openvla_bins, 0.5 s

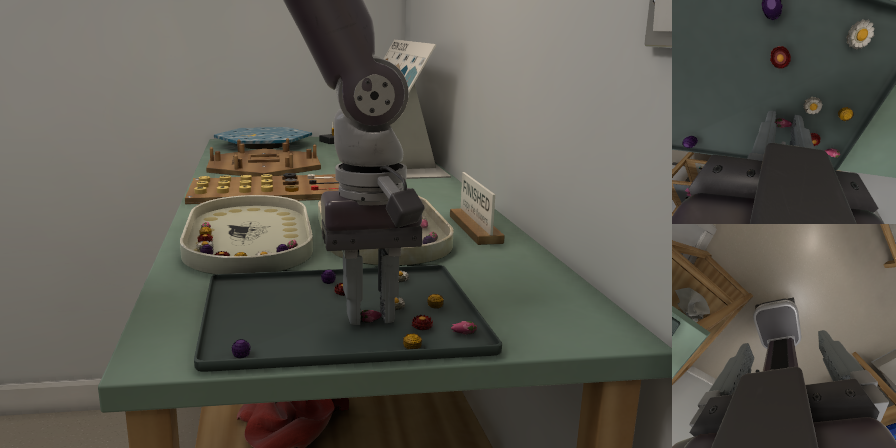R -294 -2 257, 0 96 28, -45 26 -86, 94. L 36 88 705, 1 96 29, 99 -5 11, 24. Base. Camera 304, -1 -96 -28

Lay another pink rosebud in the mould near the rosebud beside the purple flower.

128 128 128 128 128 128 255 127 116 125 128 130 129 58 128 128 128
